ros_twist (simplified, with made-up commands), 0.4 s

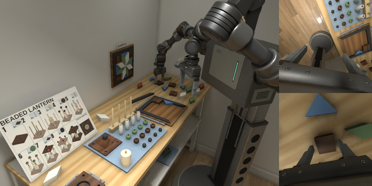R 149 -733 31, 0 0 -100, -92 -39 0, 73. L 317 -19 333, 0 0 -100, 0 -100 0, 110. Base. Camera 838 773 779, -28 -84 -47, -95 31 3

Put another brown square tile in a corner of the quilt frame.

right_twist: {linear: {x: 0.000, y: 0.000, z: -0.008}, angular: {x: 0.01, y: 0.00, z: 0.00}}
right_gripper: {position: 0.073}
left_twist: {linear: {x: 0.000, y: 0.000, z: 0.000}, angular: {x: 0.00, y: 0.00, z: 0.00}}
left_gripper: {position: 0.110}
cmd_vel: {linear: {x: 0.000, y: 0.000}, angular: {z: 0.000}}
